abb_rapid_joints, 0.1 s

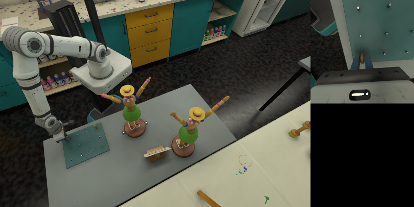R joints 74 45 117 1 18 41, 190 -443 748, 1 0 -100, 90 -44 0, 14. Torso joints 487. Base. Camera 843 -414 1662, -35 46 -82, 79 61 1
MoveAbsJ [73.8,45.3,116.6,1.4,18.2,40.7], vmax, fine, tool0;
g_MoveTo 13.7;
Set_torso [486.6];
Set_base [0.0,0.0,0.0];

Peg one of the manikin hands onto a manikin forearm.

MoveAbsJ [72.7,40.6,119.0,-1.5,19.9,44.7], vmax, fine, tool0;
g_MoveTo 0.0;
Set_base [-0.2,0.0,0.0];
